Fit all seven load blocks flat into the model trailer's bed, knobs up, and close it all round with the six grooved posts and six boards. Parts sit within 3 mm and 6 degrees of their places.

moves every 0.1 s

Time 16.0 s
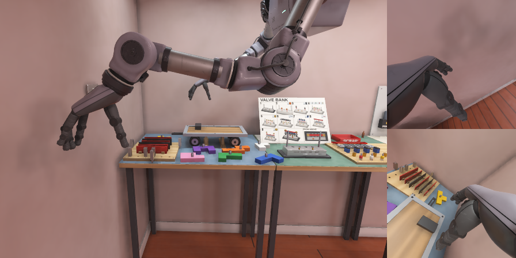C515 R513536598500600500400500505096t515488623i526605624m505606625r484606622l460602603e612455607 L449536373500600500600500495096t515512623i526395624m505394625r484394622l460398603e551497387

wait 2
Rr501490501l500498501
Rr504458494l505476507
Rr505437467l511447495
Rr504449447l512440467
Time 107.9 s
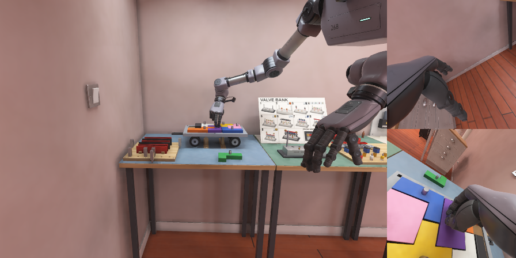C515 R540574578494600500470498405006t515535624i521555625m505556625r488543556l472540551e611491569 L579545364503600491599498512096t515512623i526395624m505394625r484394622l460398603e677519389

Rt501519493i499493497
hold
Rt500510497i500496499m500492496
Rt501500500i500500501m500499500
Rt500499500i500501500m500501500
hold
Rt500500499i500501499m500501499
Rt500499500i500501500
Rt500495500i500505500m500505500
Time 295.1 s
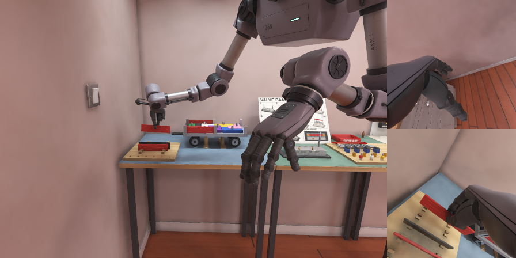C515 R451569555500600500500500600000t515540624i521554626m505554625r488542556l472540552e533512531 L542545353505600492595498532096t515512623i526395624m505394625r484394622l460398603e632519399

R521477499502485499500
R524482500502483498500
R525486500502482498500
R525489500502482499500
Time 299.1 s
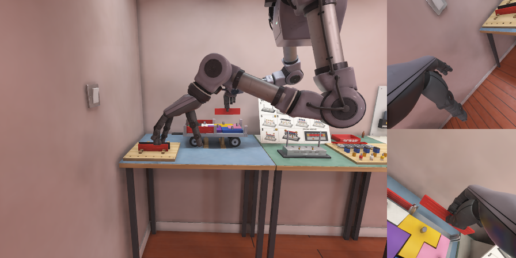C515 R557555605506600507502493600000t515540624i521554626m505554625r488543556l472540551e634500558 L493545403499600490596498470096t515512623i526395624m505394625r484394622l460398603e592519387

R500500500
hold
hold
R500505500
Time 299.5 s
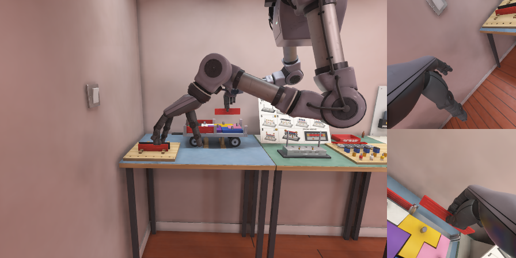C515 R557555605506600507502493600000t515539624i521554626m505554625r488543556l472541551e634500558 L493545403499600491596498471096t515512623i526395624m505394625r484394622l460398603e592519387

R501510500
R501512499
R501510500
R500506500
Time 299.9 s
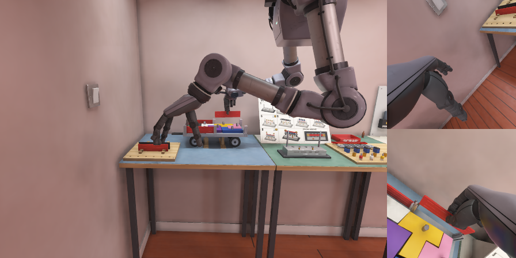C515 R557560605506600507502493600000t515539624i521554626m505554625r488543556l472541551e633503555 L493545403499600490596498471096t515512623i526395624m505394625r484394622l460398603e592519387

hold
R500500500
hold
hold
R500502500500501500500
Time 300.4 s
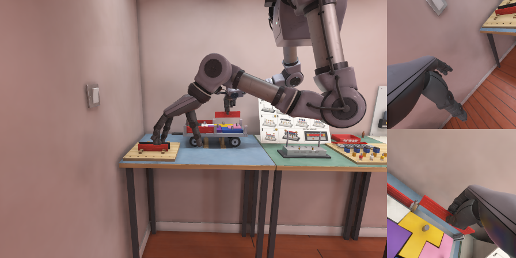C515 R557560605506600507502493600000t515539624i521554626m505554625r488543556l472541551e633503554 L493545403499600491596498471096t515512623i526395624m505394625r484394622l460398603e592519387

R500504500500502501500
R499505500
R499505500
R500506500
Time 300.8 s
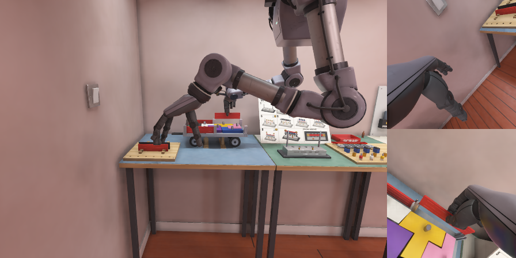C515 R557562605505600506504493600000t515539624i521554626m505554625r488543556l472541551e632505553 L493545403499600490596498471096t515512623i526395624m505394625r484394622l460398603e592519387

R501507500
R500509500
R500512500
R500514500
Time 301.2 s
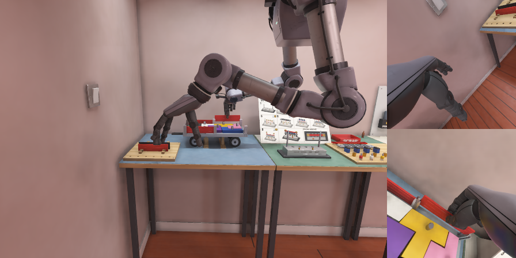C515 R557567605505600506504493600000t515539624i521554626m505554625r488543556l472541551e631507550 L493545403499600490596498471096t515512623i526395624m505394625r484394622l460398603e592519387

R500514500
R500514500
R500513500
R500510500
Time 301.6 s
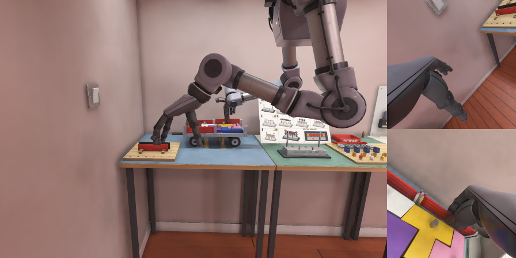C515 R557573605505600506504493600000t515539624i521554626m505554625r488543556l472541551e629509547 L493545403499600490596498471096t515512623i526395624m505394625r484394622l460398603e592519387

R500507500
R500504500
hold
hold
Rt501506498i500496498m500498499
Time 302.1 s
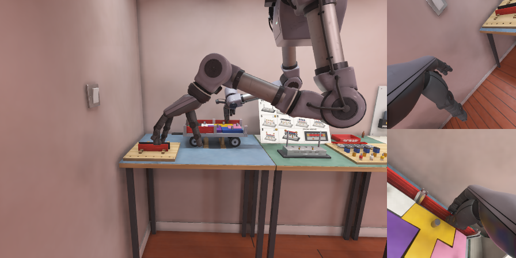C515 R557574605505600507504493600000t515539624i521554626m505554625r488543556l472541551e628510546 L493545403499600491596498471096t515512623i526395624m505394625r484394622l460398603e592519387

R500500501t500501500i500501500m500499500
R500500502t500499500m500501500
Rm500501500
R500501501t500499500i500501500m500501500
